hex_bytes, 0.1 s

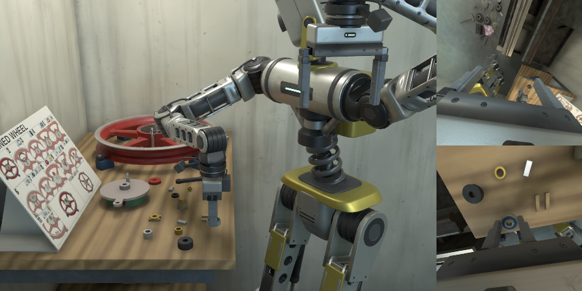R -20 567 1097, 0 100 -1, 2 1 100, 35. L 200 184 776, 0 100 0, -99 0 -11, 110. Base. Camera 616, 0 32 95, 100 1 0

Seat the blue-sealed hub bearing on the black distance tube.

858906788800800800FFF800800800800800800000800800800
